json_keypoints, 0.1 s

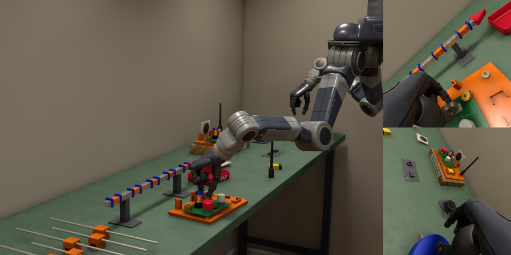R 403 -400 139, 0 0 -100, 70 71 0, 17, tips 15 25 124, 15 70 126, 6 43 74, -10 40 66, -21 39 59. L 366 658 58, 2 1 -100, -100 6 -2, 0, tips 16 -37 124, 17 -58 125, 6 -45 63, -10 -43 55, -22 -42 50. Base. Camera -279 1996 533, 45 -87 -19, -89 -46 1
{"right": {"points": [403.1, -400.6, 258.6, 390.2, -413.4, 138.6, 416.0, -387.5, 138.6], "thumb": [15.1, 25.1, 124.0], "index": [15.0, 70.2, 125.6], "middle": [6.5, 43.3, 74.1], "ring": [-9.9, 40.1, 66.1], "little": [-21.1, 39.2, 59.2]}, "left": {"points": [363.7, 656.9, 178.0, 356.2, 658.7, 57.9, 376.1, 657.5, 58.2], "thumb": [16.2, -36.7, 124.0], "index": [16.9, -58.2, 125.1], "middle": [6.4, -44.7, 62.6], "ring": [-10.0, -43.3, 55.4], "little": [-22.0, -42.2, 50.4]}, "base": [0.0, 0.0, 0.000]}

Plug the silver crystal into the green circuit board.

{"right": {"points": [403.2, -400.6, 258.6, 390.3, -413.2, 138.6, 415.9, -387.5, 138.7], "thumb": [15.0, 25.3, 124.0], "index": [14.8, 70.3, 125.5], "middle": [6.4, 43.4, 74.1], "ring": [-9.9, 40.2, 66.1], "little": [-20.8, 39.1, 59.3]}, "left": {"points": [363.9, 656.0, 172.8, 356.2, 657.8, 52.7, 376.3, 656.6, 53.1], "thumb": [18.5, -51.9, 118.8], "index": [18.9, -42.6, 119.2], "middle": [6.4, -44.8, 62.6], "ring": [-10.4, -42.7, 55.6], "little": [-21.7, -42.2, 50.3]}}
